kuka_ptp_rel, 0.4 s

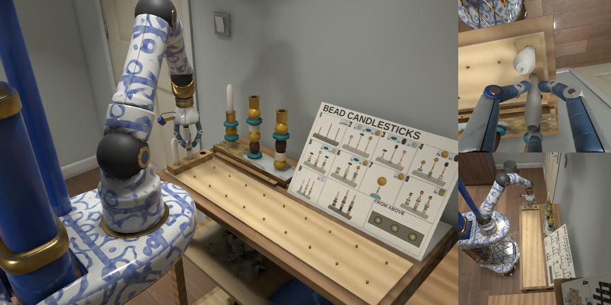R joints -28 35 12 104 -10 42 -5, 427 280 88, 0 0 -100, 64 77 0, 16, tips 0 -17 145, 13 8 145, -14 8 145. Torso joints 501. Base. Camera -252 -702 688, 58 66 -47, 74 -67 -4

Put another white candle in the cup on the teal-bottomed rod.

PTP_REL {A1 3.52, A2 -5.64, A3 1.26, A4 -3.99, A5 2.00, A6 9.52, A7 -4.28}
GRIP(1.8)
